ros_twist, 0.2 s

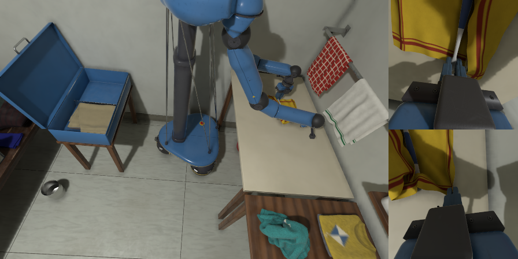R 661 -194 326, 32 59 -74, 88 12 47, 2. L 550 22 303, 0 0 -100, -97 -23 0, 12. Base. Camera -99 -966 1215, 6 58 -81, 99 3 10

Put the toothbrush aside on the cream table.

right_twist: {linear: {x: 0.000, y: 0.000, z: 0.000}, angular: {x: 0.00, y: 0.00, z: 0.00}}
right_gripper: {position: 0.000}
left_twist: {linear: {x: -0.010, y: 0.060, z: 0.003}, angular: {x: 0.00, y: 0.00, z: 0.00}}
left_gripper: {position: 0.009}
cmd_vel: {linear: {x: 0.000, y: 0.000}, angular: {z: 0.00}}
